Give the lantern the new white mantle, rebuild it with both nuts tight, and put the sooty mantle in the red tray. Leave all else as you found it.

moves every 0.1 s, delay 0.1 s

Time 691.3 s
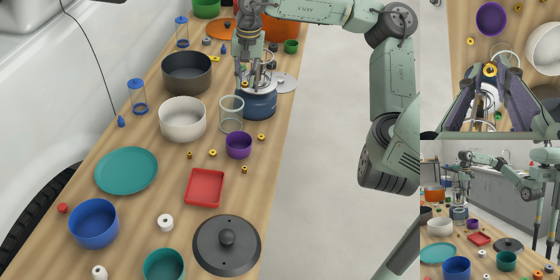C546 R520657462500600501401500517020e608616459

R484541459499511500500e483512508
R484540459500511500500e479520511
R485541461500511501500e477524511
R486544463500511501500e476517507
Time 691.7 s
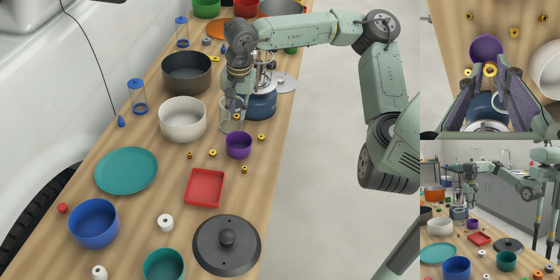C546 R514674445501600501405501532020e601623463

R488544468500511501500
R491548477500511500500
R495549487499510500500
R498543495499509501500
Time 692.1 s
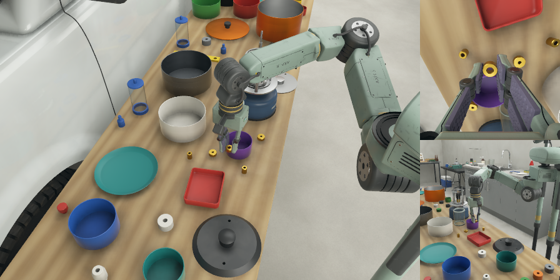C546 R509695430501600501412500548020e591629465

R500533499500506501500
R500520501
R500510500500501500515
R500503500
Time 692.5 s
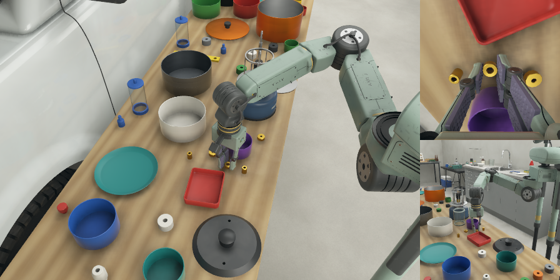C546 R508709429500600501417500556020e589635467

hold
hold
hold
hold
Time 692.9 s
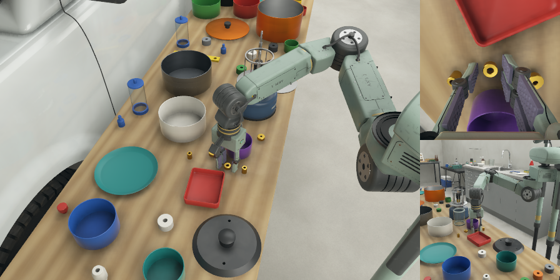C546 R508710429500600500417500556035e589636467

R500486500
R500472500
R500460501500496500500
R502455503500492500505
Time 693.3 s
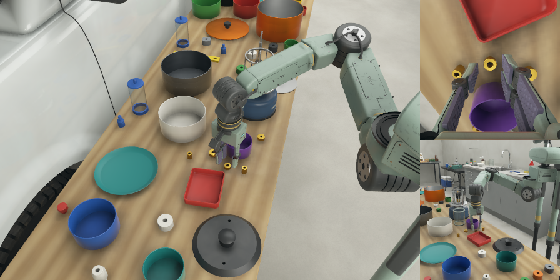C546 R508703429500600500417500556035e589633466

R510453511500489500500
R519455520500488500500
R526458528500488500500
R529460533500487499500
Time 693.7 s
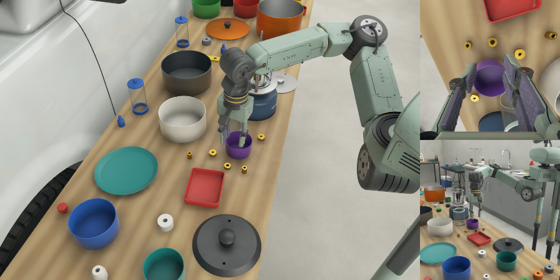C546 R513684434499600501409499542040e597627464

R530462534500487499500
R529461535500487499500
R525461538500488499500
R520461541500488499500
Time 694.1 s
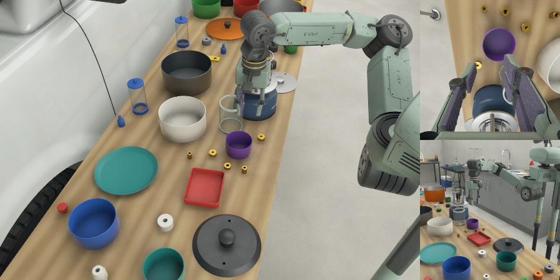C546 R525668448500600501403499526040e611626462

R515461544500487499500
R511461546500487500500
R508462547500487500500e497481493
R507465548501487499500e493478492
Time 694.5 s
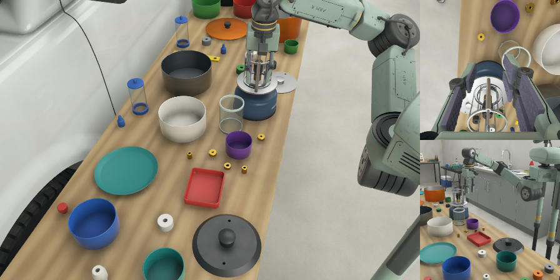C546 R530652466499600500400499508040e615624461

R507470550501487499500e489486496
R508478554501487500500
R508489553501489500500
R508497549501490500500
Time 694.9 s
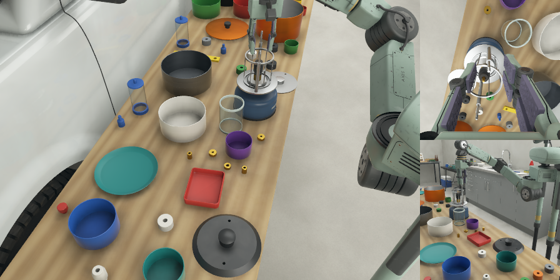C546 R533641486499600499400499490040e611619459

R506502538501492499500
R504504526501494499500
R502503513
hold
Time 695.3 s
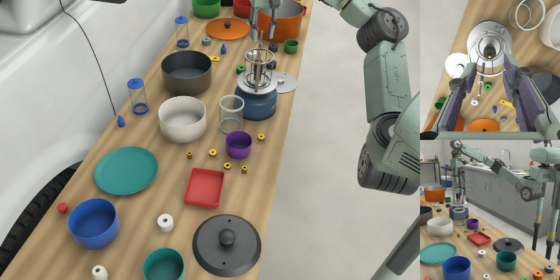C546 R535641499500600499402500481040e606620461

hold
hold
R500512501
R500525501e510506501
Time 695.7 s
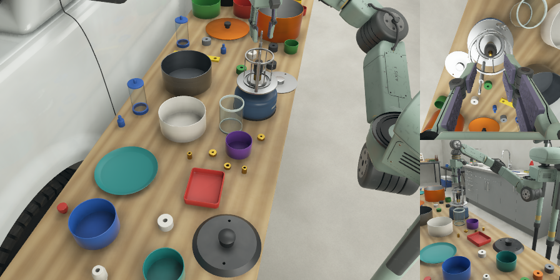C546 R535641501500600500402500480040e606620461

R500536501e515506500
R500537501e514509501
R500538500500500501500e512516504
R500536501e511517504
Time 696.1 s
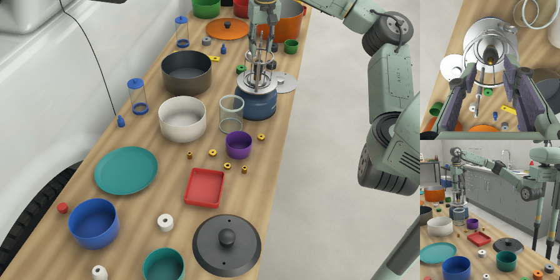C546 R535655501500600500402500480040e610623461

R500527500
R500515500
R500509500
R500507500
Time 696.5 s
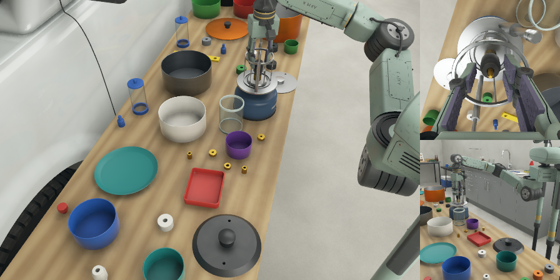C546 R535665501500600500402500480040e613628463

R500504500
hold
R500500500
R500500500500500500488
R500501500
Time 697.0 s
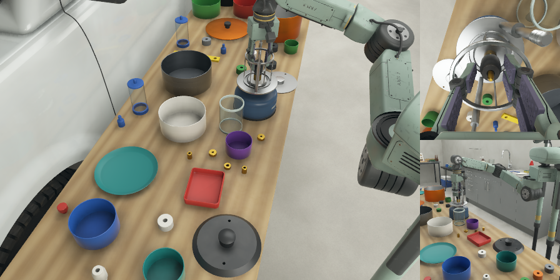C546 R535667501500600500402500480040e614629463

hold
hold
hold
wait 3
R500489500
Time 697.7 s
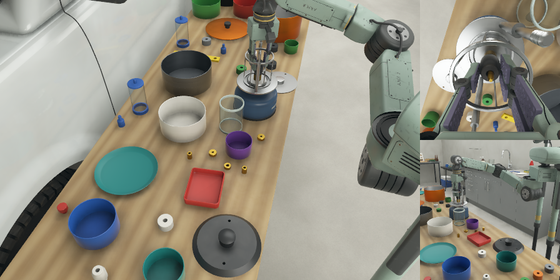C546 R535667501500600500402500480030e614629463

R500478500
R500469500
R500466500
R500465500
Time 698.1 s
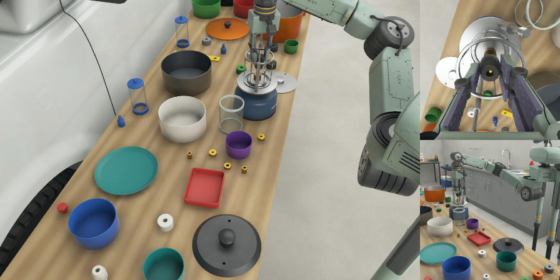C546 R535660501500600500402500480030e612626462

R500465499
R499469498
R496476497
R486489491
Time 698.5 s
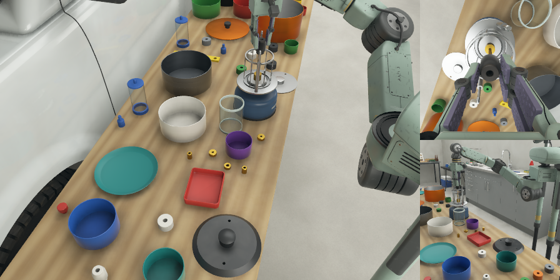C546 R535646501500600500402500480030e608619460

R475500483
R465510475
R460515470
R457520468
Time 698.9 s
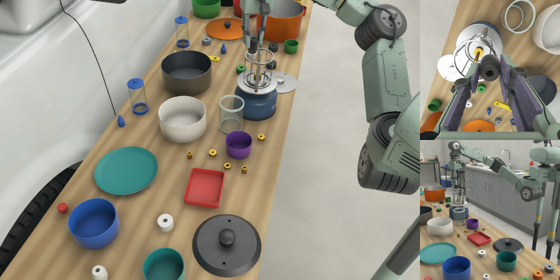C546 R526644494500600500402500480029e603618460

R458521470
R457523469
R458523469
R462523467
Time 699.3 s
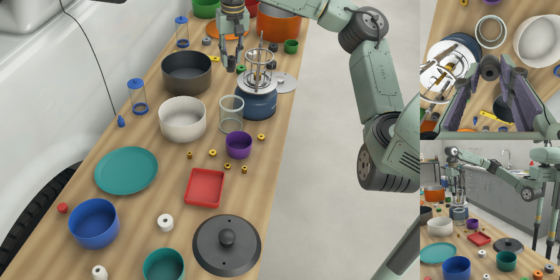C546 R511652483500600500402500480029e592620462

R467524462
R477525457
R486525452
R493524451
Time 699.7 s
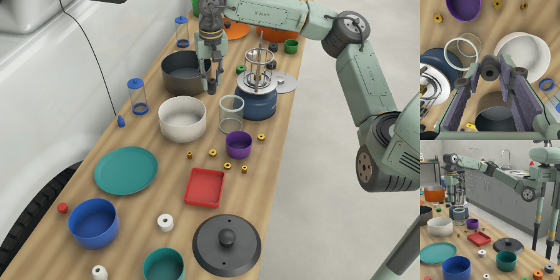C546 R496661468500600501402500480029e583623462

R495524450e496502500
R496526450
R496526450
R496526449
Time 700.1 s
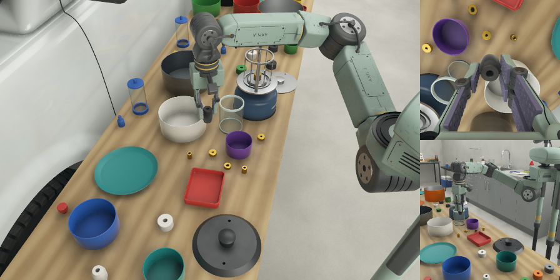C546 R493673445500600501402500480029e581624462

R496526449
R496526449
R496525452
R497522456
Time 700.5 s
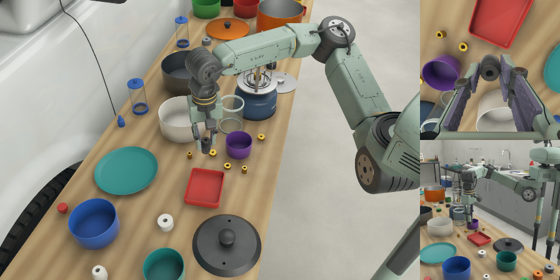C546 R491684425500600501402500480029e574626462

R498519464
R498515475
R499513486
R500507495
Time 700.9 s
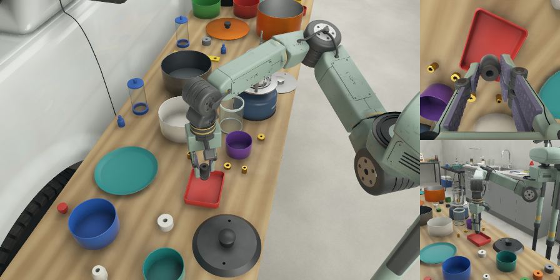C546 R490692409500600501402500480029e565628460

R500503499
hold
hold
R501502499
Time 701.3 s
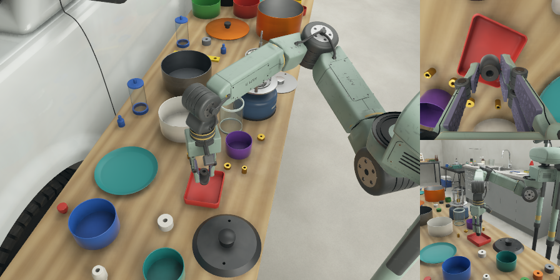C546 R490694408500600500402500480029e565628460

R501505499
R501511499
R500516500
R500517500
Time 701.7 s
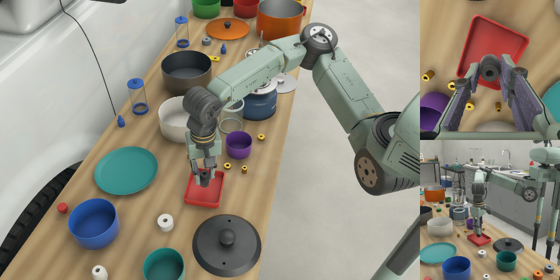C546 R491697408500600500402500480029e564629460

R500513500
R500508500
R500504500500500500511
hold
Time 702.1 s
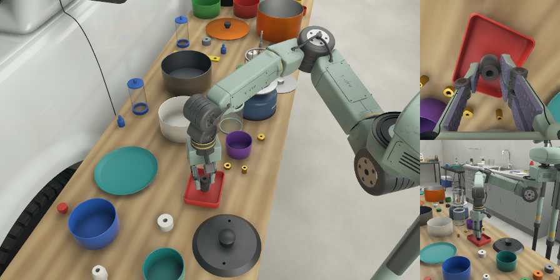C546 R491702408500600500402500480029e564632460

hold
hold
hold
hold
R500488500
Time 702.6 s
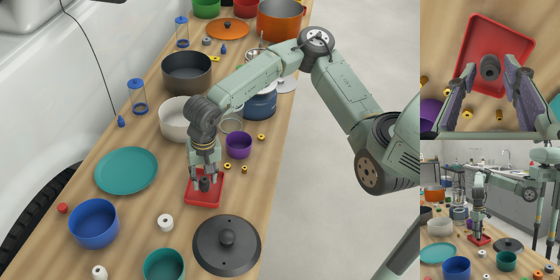C546 R491702408500600500402500480041e564632460

R500476499
R499470498
R497475496
R487483488
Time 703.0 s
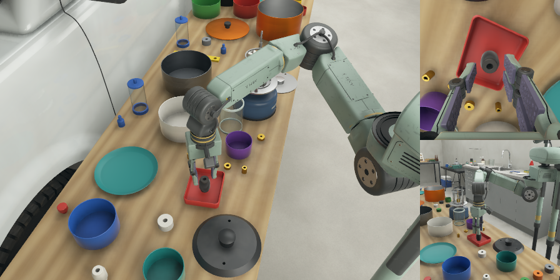C546 R491695407500600500402500480041e564629460

R478490477
R469496467
R464498461
R461499458
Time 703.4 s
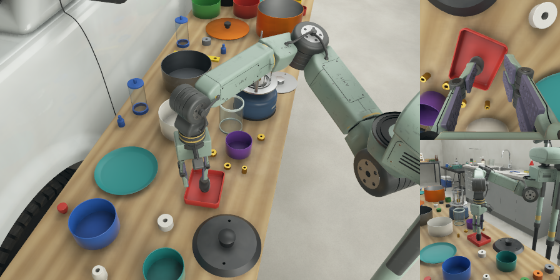C546 R483689399500600500402500480041e554626454

R461499458
R462499459
R461499459
R461499459
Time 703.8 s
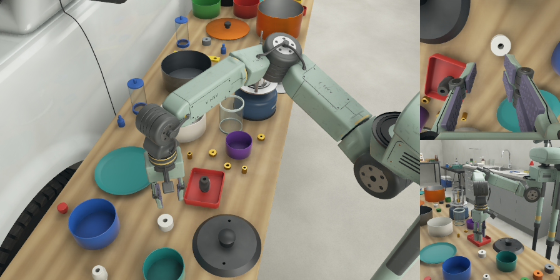C546 R467689382501600500402501480041e535627441

R461499459
R461500460
R461502460
R461507459
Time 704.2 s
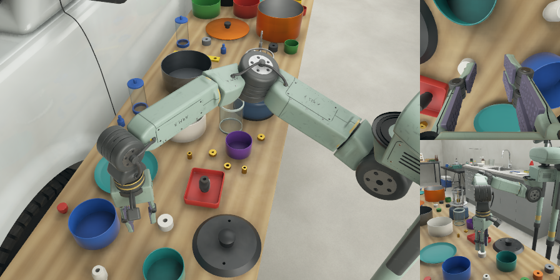C546 R451688365501600500402501480041e520629423

R462511460
R467514465
R471515470
R478512479
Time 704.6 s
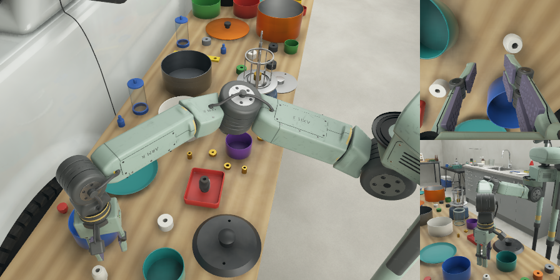C546 R437692349501600500402501480041e509635402

R485508486
R492504494
hold
hold
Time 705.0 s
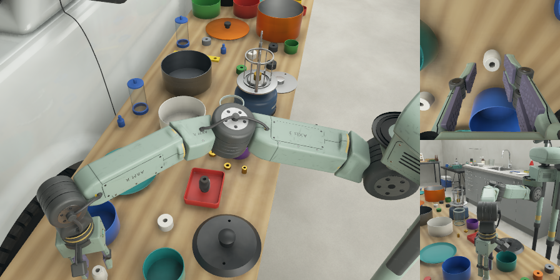C546 R430696342500600500402500480041e506639390

hold
R499511500
R498521500
R498521500
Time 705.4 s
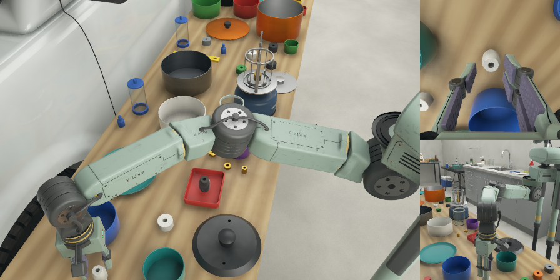C546 R430697342500600500402500480041e506639391

R499512500499500500500
hold
R500502501
hold
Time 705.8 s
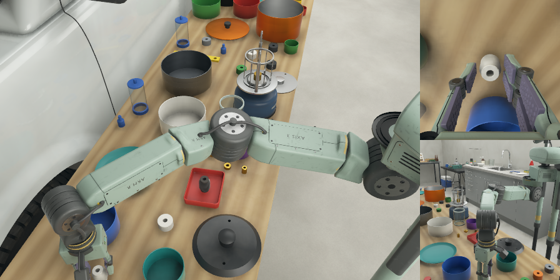C546 R429703342500600500402500480041e506643391

R500500500500500500487
R500500500
hold
hold
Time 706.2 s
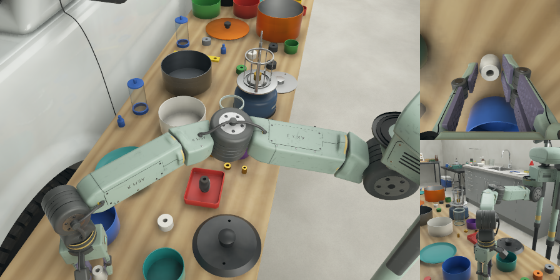C546 R429703342500600500402500480032e506643391

hold
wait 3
R500489500
R502478502
R508471512
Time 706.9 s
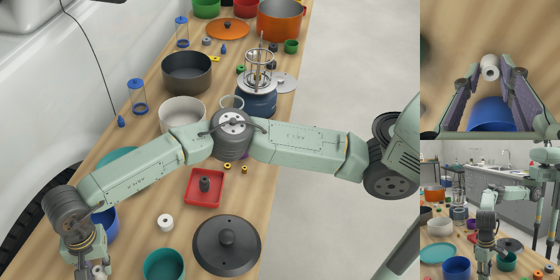C546 R429702343500600500402500480030e506642391

R516472524
R522472535
R527472540
R530474543
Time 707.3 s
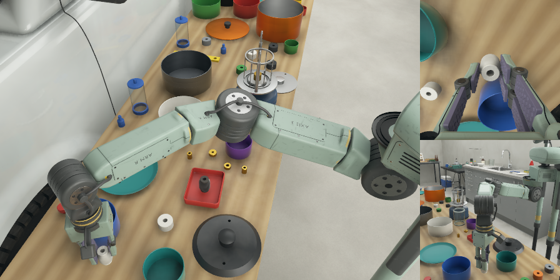C546 R435690351499600500402499480030e510635402

R531476545e528478547
R531479547
R531480547
R532481548
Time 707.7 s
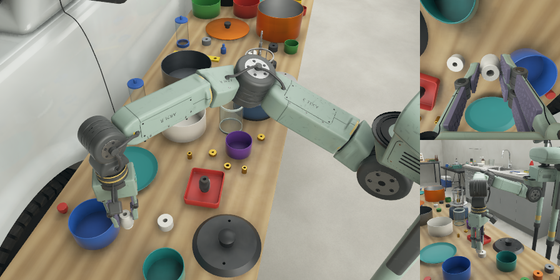C546 R447680369499600500402499480030e520626421

R532481547
R532481547
R532481547
R531481547
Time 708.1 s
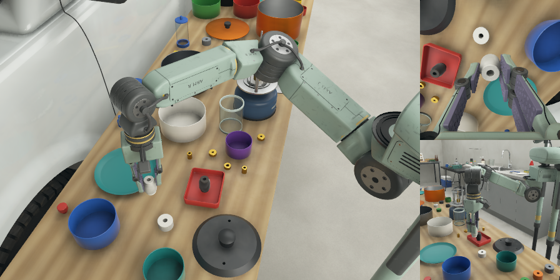C546 R460673388499600499402499480030e535621438

R531481546
R531481547
R531481547
R531481546
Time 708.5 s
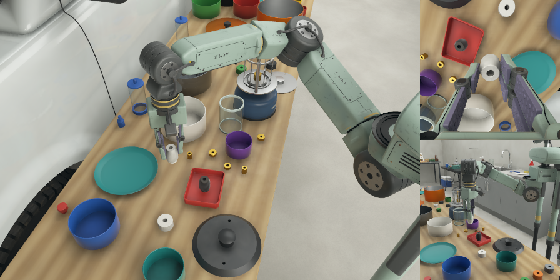C546 R472665407499600500402499480030e551618449

R531482546
R531482546
R531482547
R532481547
